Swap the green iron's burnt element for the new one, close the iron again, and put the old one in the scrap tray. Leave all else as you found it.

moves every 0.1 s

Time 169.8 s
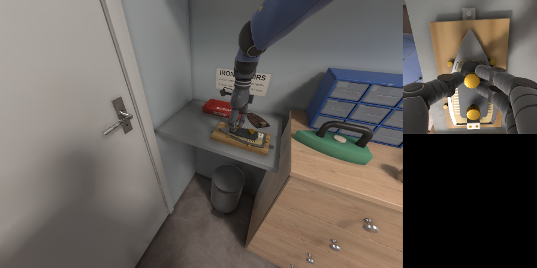C538 R537595386500600500552500586017t500479676i515518678m485520678e576445297

R500499499500499500500t500504500
Rt500503499i500495499m500497499
R499499499500504500500t500510496i500488497m500490497e508505505
R498498500500522500500t500518492i500482494m500484495e534517513
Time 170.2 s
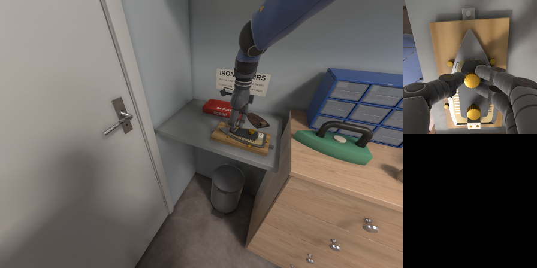C538 R537595386500600500553500585015t500481676i515518678m485520678e578445298

R498498500500542500500t500519491i500482493m500483494e542523516
R498498500500551500500t500519491i500482493
R497498500500553499500
R497498500500551499500
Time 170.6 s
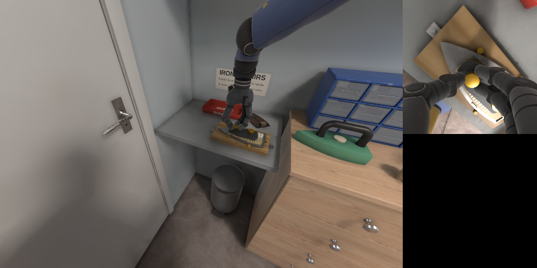C538 R536595386500600500598500521013t500482676i515517678m485518677e592453303

R498498500500550499500
R498498500500550500500e517515511
R498498500500550500500
R499498500500550500500
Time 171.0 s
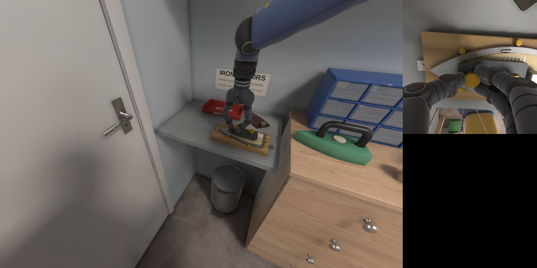C538 R536596387500600500586500449013t500482676i515517678m485518677e599459307

R499498500500550500500e516517509
R499498500500550500500
R499498500500550499500
R499498500500550500500e513516509
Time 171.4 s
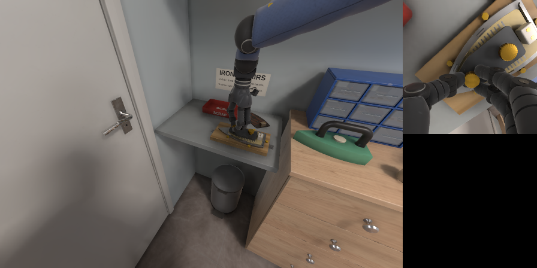C538 R537596387500600500527500404012t500482676i515517678m485518677e606466310

R499498500500550500500
R499498500500550500500
R499498499500550499500e511516508
R499498499500550499500
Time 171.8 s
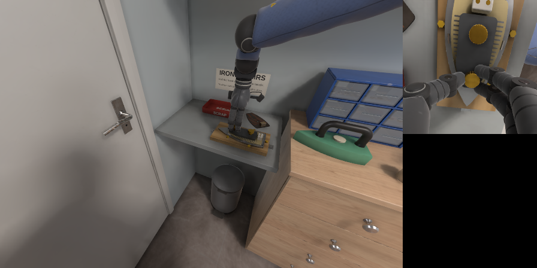C538 R537596387500600500454500411012t500482676i515516678m485517677e612472313

R499498499500550500500e510515507
R499498499500550500500
R499498499501550499500
R498498499500549499500e508514506
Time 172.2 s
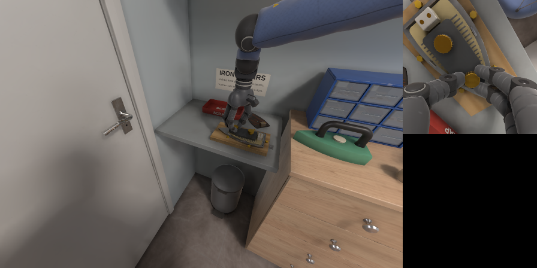C538 R538596387500600500409500458012t500482676i515517678m485517677e616479316

R498498499500548500500
R498498499500548500500e507513505
R498498499500547500500
R498498499500547499500
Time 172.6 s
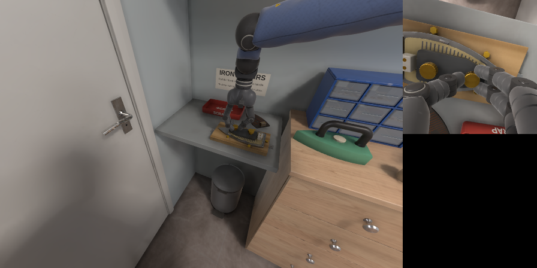C538 R537596386500600500404500529012t500482676i515516678m485517677e619484317

R498498499500548499500e506513506
R498498499500548500500
R498498499501548500500e505512505
R498498499500543499500t500513495i500489496m500491497
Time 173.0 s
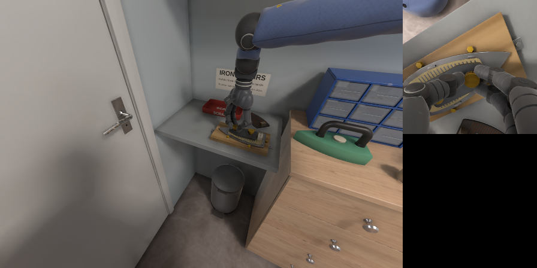C538 R537596386500600500447500585012t500482676i515516678m485517677e622489320

R498498499500527499500t500503499i500497499m500498499e499501501
R498497499500507500500t500499500i500501500m500501500e495488495
R499494499500484500500t500498500i500503500m500502500e492480491
R500490500500468500500t500497500i500503500m500503500e493482492
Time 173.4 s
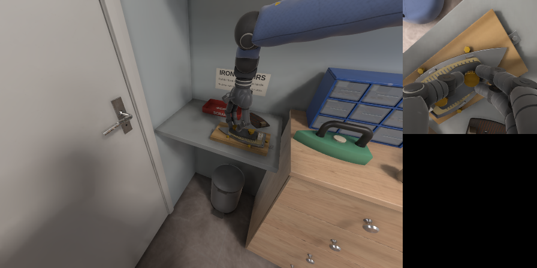C538 R537594385500600500453500588018t500479676i515519678m485519678e620485318

R500491500500459500500t500496500i500506500m500504500e495486493
R500496501500454500500t500496500i500505500m500505500e495489495
R500499501500451500500m500503500e494490496
R500499501500451500500
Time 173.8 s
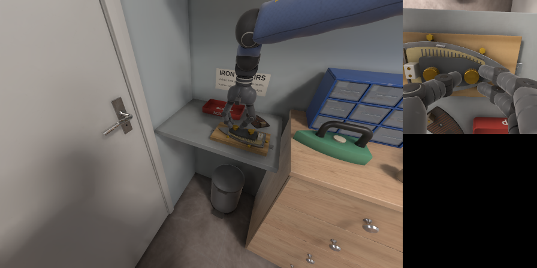C538 R538593386500600500411500545026t500475676i515523678m485524678e617479315

R499499500500452500500e493489495
R498499500500454500500
R498498501500456500500e497497500
R499498501500455500500
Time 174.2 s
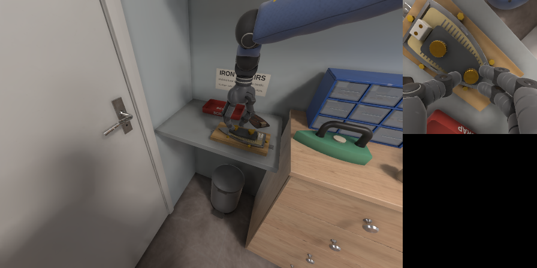C538 R538593387500600500405500469027t500475676i515524678m485524678e614475314

R499499501500453500500e493492497
R498499500500452500500
R497499500500451500500e489488495
R497499500500451500500
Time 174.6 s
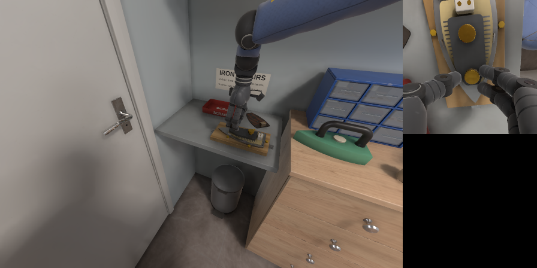C538 R537593387500600500450500413027t500475676i515524678m485524678e610470311

R497498500500451500500e488487495
R498498500500451500500
R498498499500450500500e487487494
R497499499500449501500
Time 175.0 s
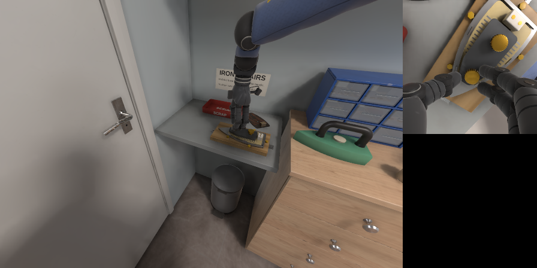C538 R537593387500600500513500401027t500475676i515524678m485524678e604464309

R497499499500448501500e486486493
R498499498500448500500
R498498498500449500500
R498499498500449500500e485488493
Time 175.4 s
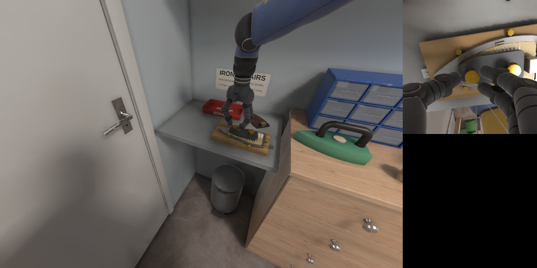C538 R536593387500600499585500447027t500475676i515524678m485524678e597457305

R499499498500449501500
R499499497500449500500e482487492
R499498498500449500500
R498500498500449500500
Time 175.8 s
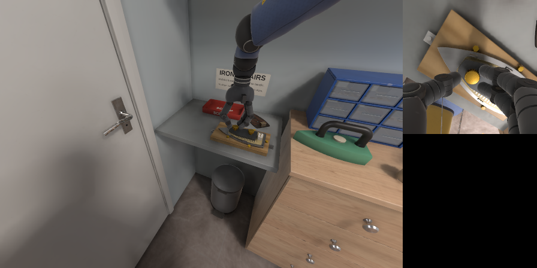C538 R536593386500600499599500512027t500475676i515524678m485524678e589451301

R500503498500449501500t500501500i500498500m500499500e481491495
R501504498500449501500t500505500i500494500m500496500
R500504498500449500500
R499503499500464500500t500505500i500494500m500496500
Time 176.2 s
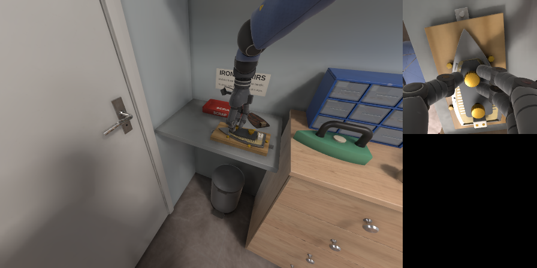C538 R536595386500600500557500582019t500479676i515520679m485521678e580446299

R499500499500485500500t500505500i500499500m500496500
Rt500502500i500498499m500499500
Rt500508497i500492497m500494498
Rt500515493i500486494m500488495
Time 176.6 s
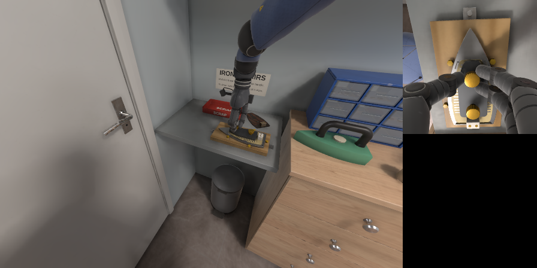C538 R536595386500600500552500586016t500481677i515519678m485520678e579446298

R498499500500515500500t500520491i500482493m500484494e514508507
R498499500501536500500
R499498500501547500500m500484494
R498499500500550500500
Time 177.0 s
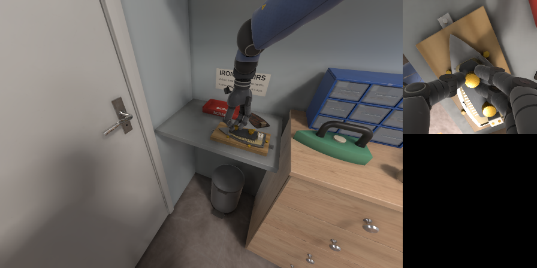C538 R536596386500600500583500556012t500482676i515516677m485518677e586450301

R498499501500551500500
R498498500500551500500e518515511
R498498500500550500500
R498499500500550500500
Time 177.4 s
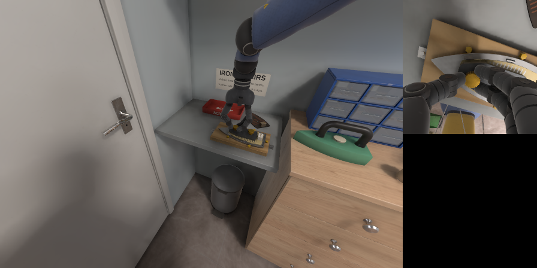C538 R536596387500600500596500473012t500482676i515516677m485518677e595456304

R499499500500551500500e516516510
R499499500500551500500
R499498500500550499500
R499499500500550500500
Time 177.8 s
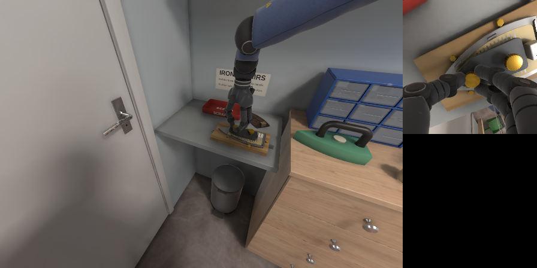C538 R537596387500600500551500414012t500482676i515516677m485518677e602462308

R499499500500551500500e514517509
R499499500500550500500
R499499499500550500500
R499499499500551500500e512516509
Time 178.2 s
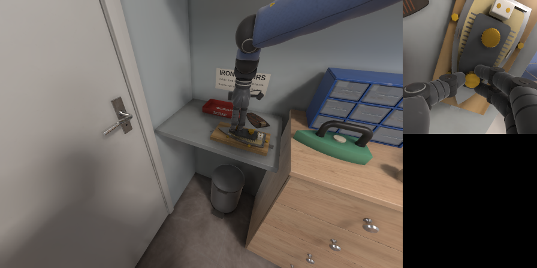C538 R537596387499600500478500403012t500482676i515516677m485518677e609469311

R499499499500551500500
R498499499500549499500
R498499499500548500500e509515508
R498499499500548500500
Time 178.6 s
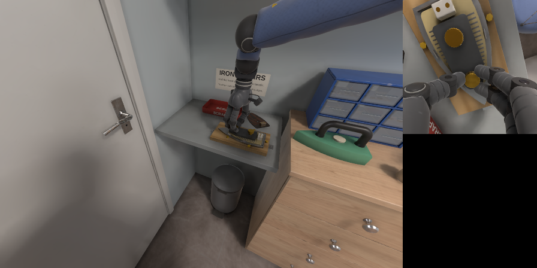C538 R537596387500600500418500443012t500482676i515516677m485518677e613475314

R498499499500548500500
R498499499500548500500e508515506
R498499499500548500500
R498499499500548499500
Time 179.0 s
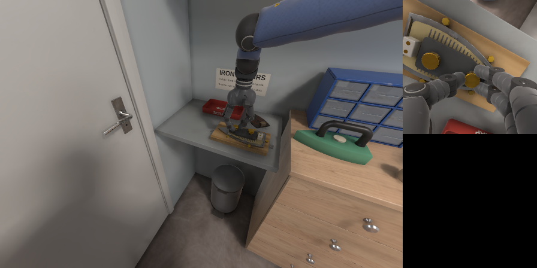C538 R538596386500600500401500512012t500482676i515516677m485518677e618480316

R498499499500548500500t500519491i500486495e506513507
R498499499500548500500
R498499499500548500500
R498499500500548500500e505514506
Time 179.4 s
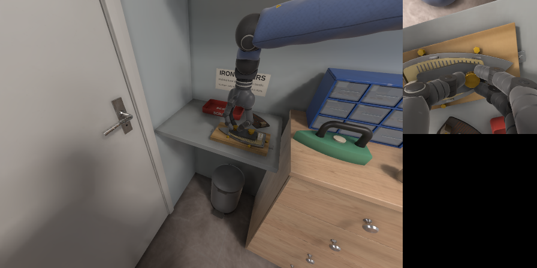C538 R537596386500600500434500575012t500482676i515516678m485518677e621487319

R497499500500549499500
R497499499500548499500t500518492i500487495m500487495e503512506
R498499500500536500500t500508497i500494498m500494498e502505502
R498498500500519500500t500499500i500501500m500501500e499497499
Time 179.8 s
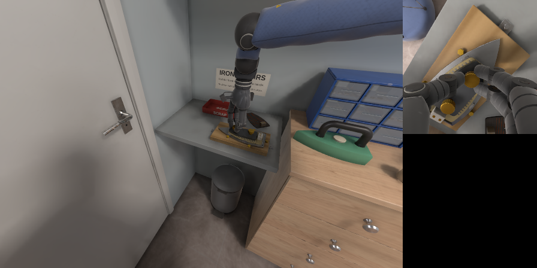C538 R537596386500600500488500599013t500481676i515516678m485518677e622490320

R499496499500495499500t500498500i500502500m500502500e493484494
R500493499500473500500t500498500i500503500m500503500e492479491
R500491500500461500500t500497500i500504500m500504500e494483491
R500493500500455500500t500497500e495488493
